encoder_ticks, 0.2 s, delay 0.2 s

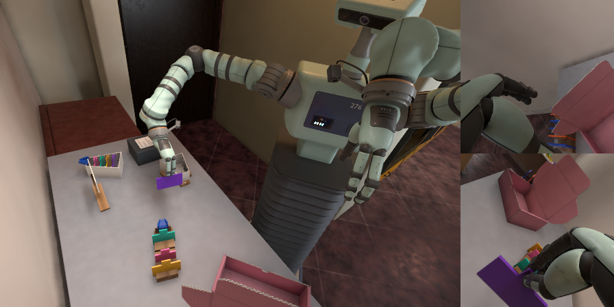R joints -44 88 21 102 151 -48 -64, 313 -482 175, 12 10 -99, 71 69 16, 0, tips 13 34 104, 17 44 105, 3 44 105. L joints 125 31 -84 82 118 -98 109, 485 -63 473, 0 0 -100, -100 0 0, 81, tips 13 10 103, 18 -89 104, 3 -90 105. Torso joints 336. Base. Camera 799 -205 693, -78 -14 -61, -27 96 13
1544,3053,2287,3212,3765,1502,1319,0,13,34,104,17,44,105,3,44,105,3467,2404,1096,2982,3395,931,3283,81,13,10,103,18,-89,104,3,-90,105,336,0,0,2048

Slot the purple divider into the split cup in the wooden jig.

1480,2815,2472,3198,3711,1191,1363,0,18,67,83,16,21,92,5,30,97,3463,2404,1095,2982,3392,933,3281,81,13,10,103,18,-89,104,3,-90,105,337,0,0,2048
